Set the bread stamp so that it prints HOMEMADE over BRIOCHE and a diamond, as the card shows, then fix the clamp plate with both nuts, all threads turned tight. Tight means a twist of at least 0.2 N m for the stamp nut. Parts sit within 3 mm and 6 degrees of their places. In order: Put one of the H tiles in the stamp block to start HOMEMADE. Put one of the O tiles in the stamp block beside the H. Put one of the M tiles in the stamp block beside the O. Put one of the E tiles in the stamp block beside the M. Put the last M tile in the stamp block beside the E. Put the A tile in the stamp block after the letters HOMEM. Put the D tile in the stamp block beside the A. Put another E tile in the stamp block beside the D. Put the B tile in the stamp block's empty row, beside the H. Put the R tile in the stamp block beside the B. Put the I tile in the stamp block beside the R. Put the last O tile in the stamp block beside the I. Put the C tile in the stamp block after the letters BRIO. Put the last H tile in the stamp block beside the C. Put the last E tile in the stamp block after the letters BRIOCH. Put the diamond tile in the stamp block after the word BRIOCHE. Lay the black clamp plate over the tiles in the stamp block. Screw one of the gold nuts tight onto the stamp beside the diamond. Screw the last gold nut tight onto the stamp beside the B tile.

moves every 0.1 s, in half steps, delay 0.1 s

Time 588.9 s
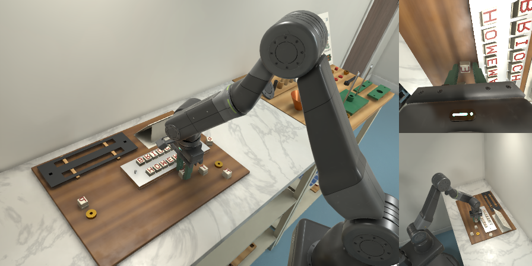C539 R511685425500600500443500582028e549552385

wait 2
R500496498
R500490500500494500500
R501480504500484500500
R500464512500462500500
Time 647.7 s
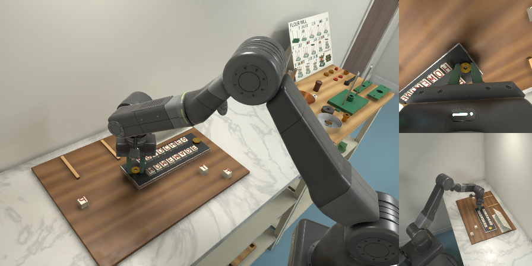C539 R474682420500600500400500493024e533565379

R502500498500616500500
R502500498500616500500
R502500498500614500500
R502500498500610500500
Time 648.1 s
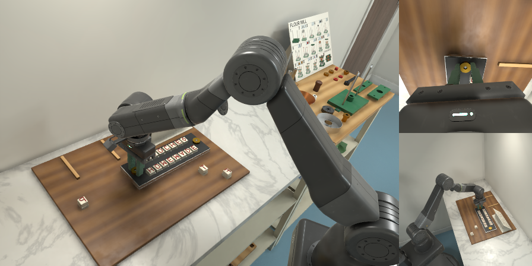C539 R474682420500600500430500572024e533564379

R502500498500592500500
R502500498500570498510
R500500498500538500507
R500500498500512500500
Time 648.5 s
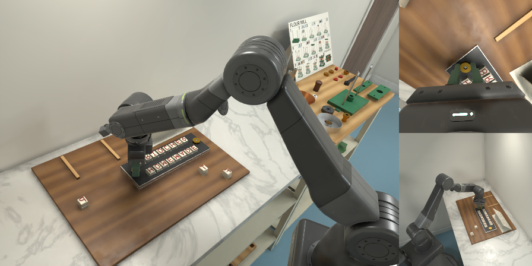C539 R474682420500600500491500600024e533564379

hold
hold
hold
R502498498500496500500
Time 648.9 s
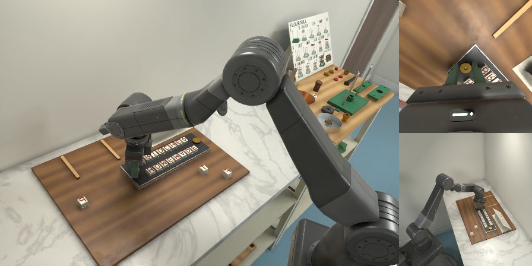C539 R474682420500600500497500600031e533565379

R502498500500476500500
R502498500500448500500
R502498500500418500500
R502498500500398502500
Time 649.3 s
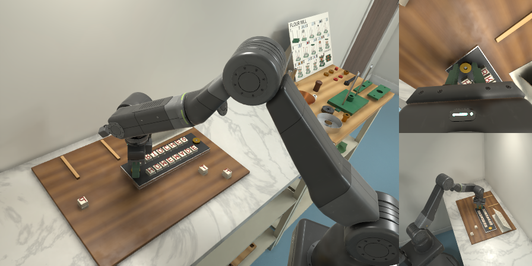C539 R474682420500600500478500597031e533565379

R502498500500388502500
R502498500500386500500
R502498498500386500500
R500498498500386500500
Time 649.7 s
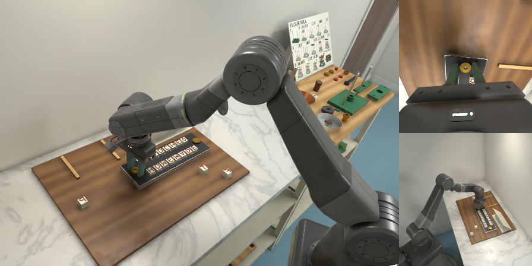C539 R474682420500600500414500552031e533564379

R500498500500386500500
R500498500500386500500
R502498500500386500500
R502498500500386500500
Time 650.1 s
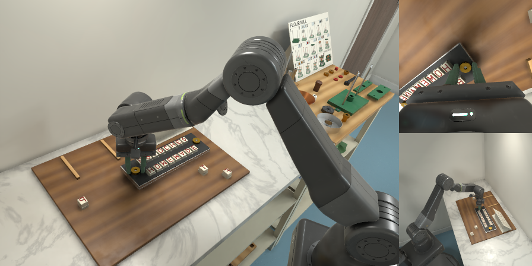C539 R474682420500600500405500470031e533565379

R500498500500386500500
R500498498500386500500
R500498498500386502500
R502498498500386502500
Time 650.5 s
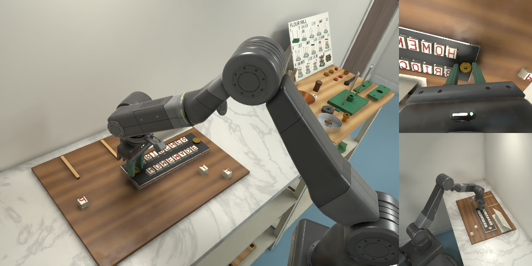C539 R474682420500600500460500408031e533565379

R502498500500388500500
R500498500500386500500
R500500498500386500500
R502500498500386500500
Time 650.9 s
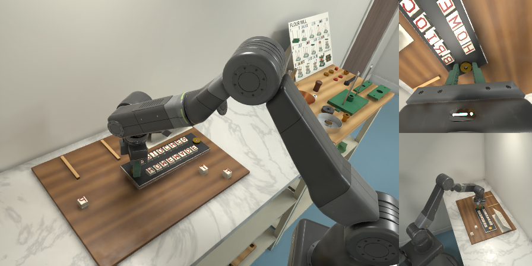C539 R474682420500600499543499410031e533565379

R502498498500386502500
R500498498500390502500
R502498498502408500500
R502498500502432500469
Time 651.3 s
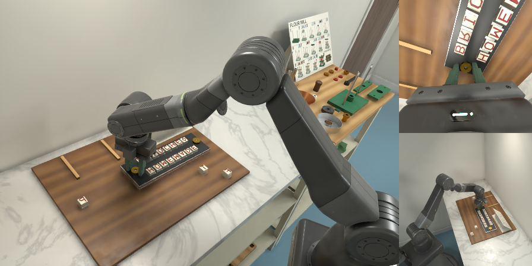C539 R474682420500600499596500471031e533565379

R500498500500464500500
R500498500500488500500
hold
R498498498500500502500
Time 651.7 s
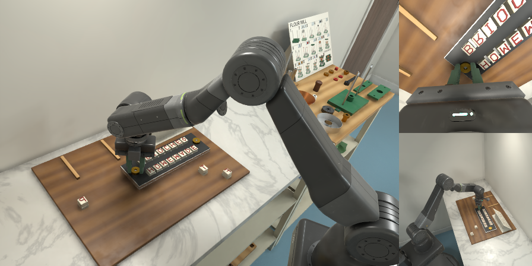C539 R474682420501600500600499503024e533565379

hold
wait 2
R500498498500526502500
R500498498500556502500
R500498500500584502500
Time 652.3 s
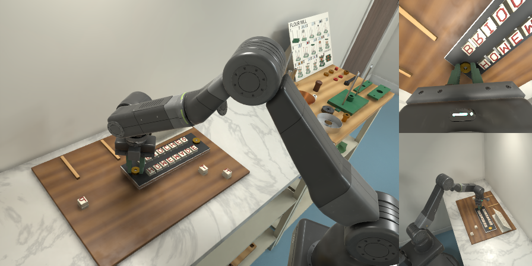C539 R474682420500600500600500497024e533565379

R500498500500604500500
R500498500500612500500
R500498500502614500500
R500498500502614500500
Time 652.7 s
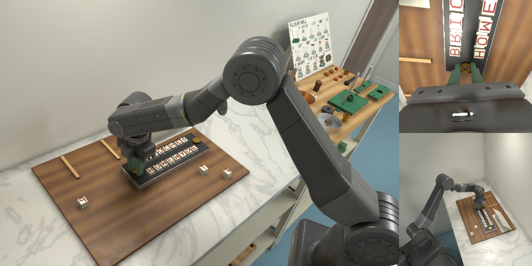C539 R474682420500600499574499432024e533565379

R500498500500616500500
R500498500500616500500
R500498500500616500500
R500498500500614500500
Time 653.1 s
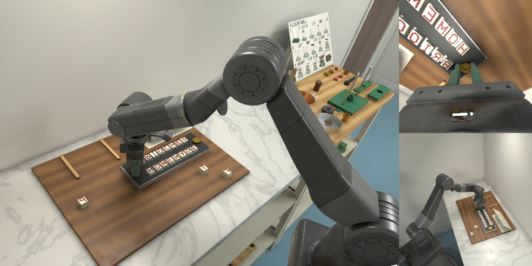C539 R474682420500600500498500400024e533565379

R500498500502614500500
R500498500500616500500
R502498500500616500500
R502498500500614500500
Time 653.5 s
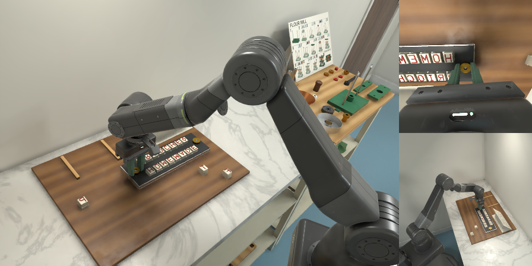C539 R474682420500600499423500436024e533565379

R502498500500614500500
R502498500500614498500
R502498498500614498500
R502498498500614498500
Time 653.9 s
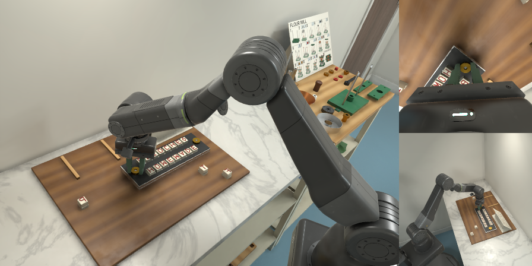C539 R474682420500600499401500516024e533564379

R502498498500614498500
R502498498500614498500
R502498498500610498500
R502498498500592500500
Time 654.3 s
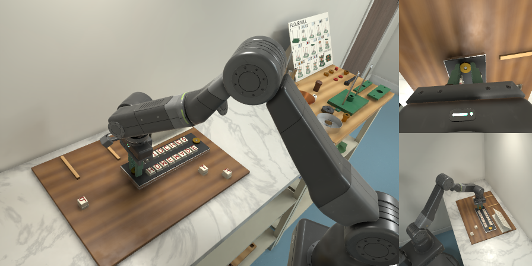C539 R474682420500600500447500585024e533564379

R502498498500568500510
R502498498500538500507
hold
hold
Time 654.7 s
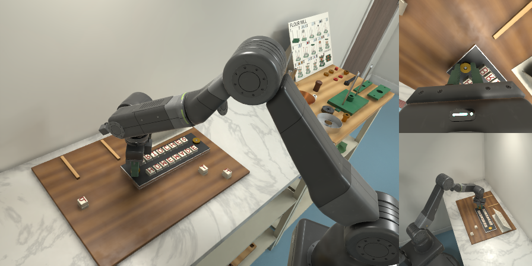C539 R474682420500600500496500600025e533564379

R500498498500496500500
R500500498500474500500
R502500500500448500500
R502498500500420500500
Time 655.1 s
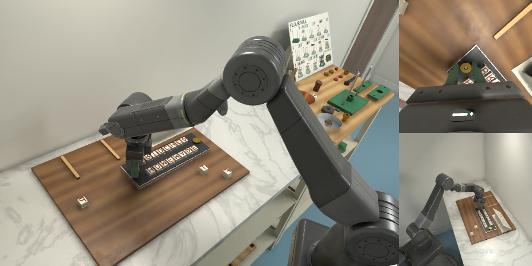C539 R474682419500600500489500599031e533564379

R502498500500398500500
R502498498500388500500
R502498498500386500500
R502498500500386502500
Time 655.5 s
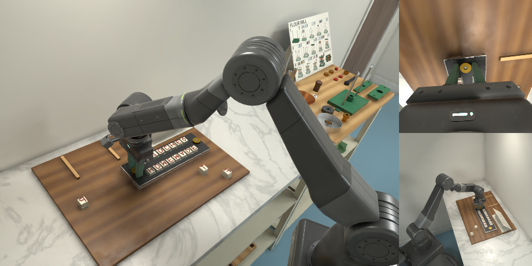C539 R474682420500600500427500569031e533564379

R502498500500386502500
R502498500500386500500
R500498500500386500500
R500500500500386500500
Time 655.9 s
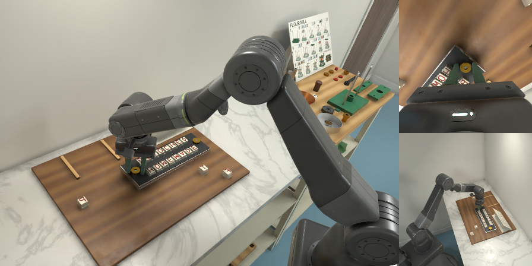C539 R474682420500600500400500491031e533564379

R502500500500386500500
R502498500500386500500
R500498500500386500500
R500498498500386500500
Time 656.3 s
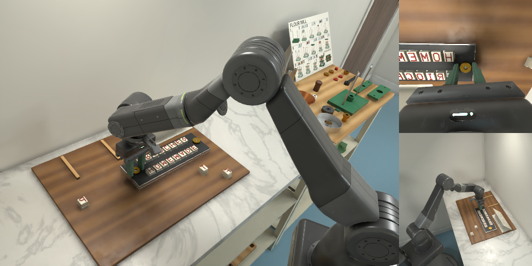C539 R474682420500600500442500419031e533565379

R500498498500386500500
R502498498500386502500
R502500500500386502500
R500498500500386500500
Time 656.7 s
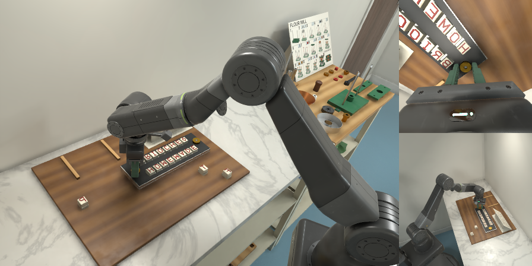C539 R474682420500600499523500403031e533565379

R500498498500386500500
R500498498500386502500
R502498498500390502500
R502498498502408500500
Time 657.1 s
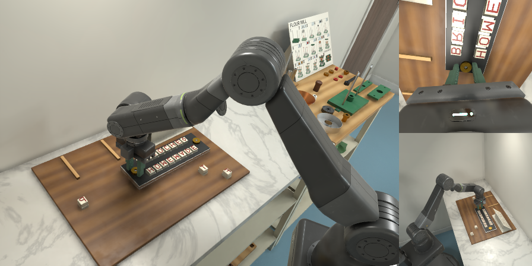C539 R474682420500600499588500453031e533565379

R502500498502432500469
R500498498500464500500
R502498500500488500500
hold
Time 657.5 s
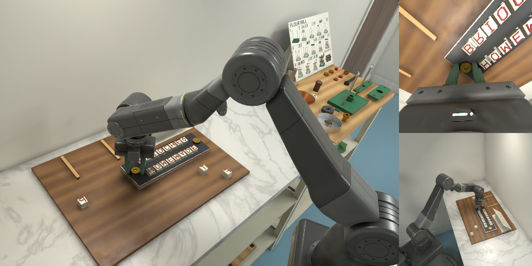C539 R474682420500600500600500503031e533565379

hold
hold
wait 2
R498500500500526502500
R498500500500554502500
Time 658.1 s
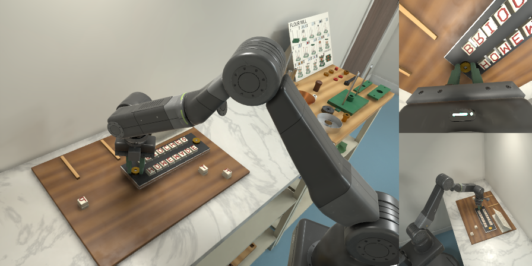C539 R474682420500600500600500502024e533565379

R500500500500582502500
R500500500500604500500
R500500500500614500500
R500500500500616500500
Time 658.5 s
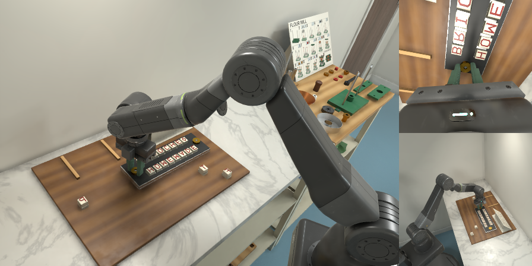C539 R474682420500600499581500441024e533565379

R502500500500616500500
R502500500500614500500
R502500500500614500500
R502500500500614498500
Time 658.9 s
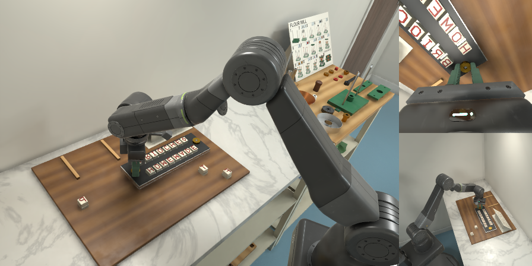C539 R474682420500600499508499400024e533565379

R502500500500614498500
R502500498500614500500
R502500498500614500500
R502500498500614500500
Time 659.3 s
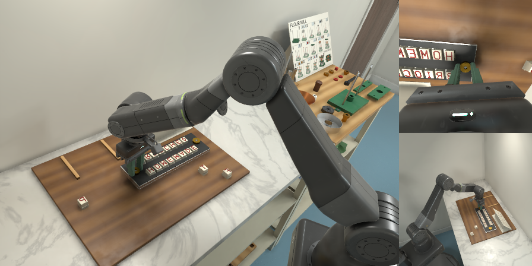C539 R474682420500600500430499428024e533565379

R502500498500614500500
R502500498500614498500
R503500496500614498500
R503500496500614500500
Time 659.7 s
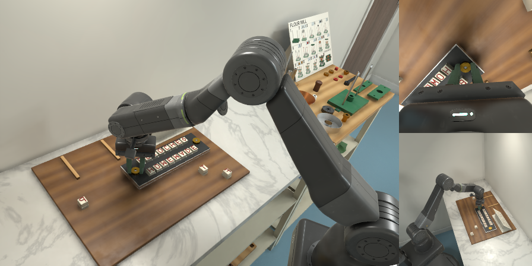C539 R474682420500600500400500505024e533565379

R501500496500614500500
R501500496500614500500
R501500496500614500500
R501500496500612500500
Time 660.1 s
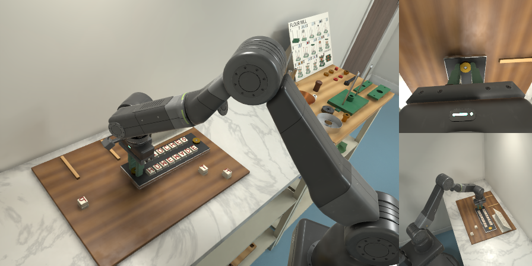C539 R474682420500600500438500578024e533564379

R501500496500592500500
R500500498500568500510
R498500498498538500507
hold
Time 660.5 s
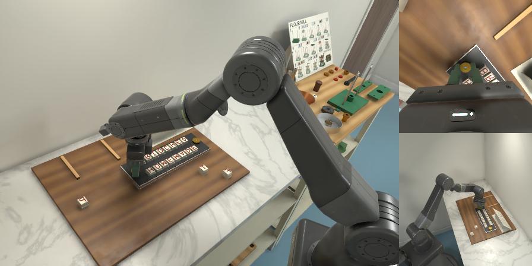C539 R474682420500600500495500600024e533564379

hold
hold
R502498498
R502496498500496500500
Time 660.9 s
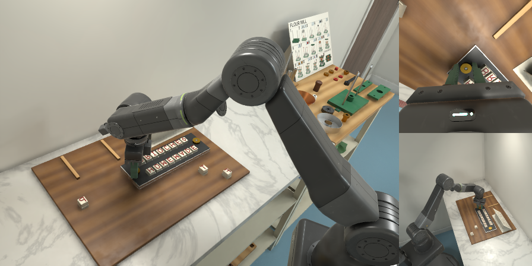C539 R474682419500600499497501600031e533565379

R502498498502474500500
R502498500502448500500
R502498500500420500500
R502498500498400500500
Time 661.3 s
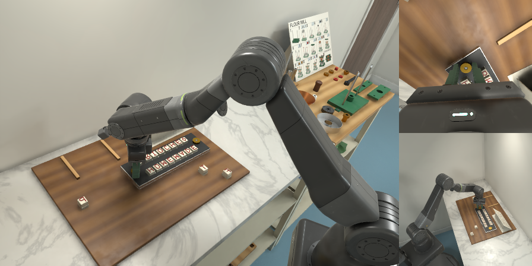C539 R474682419500600500470500595031e533565379

R502498498500390500500
R502498498500388502500
R502498498500386502500
R502500500500388500500
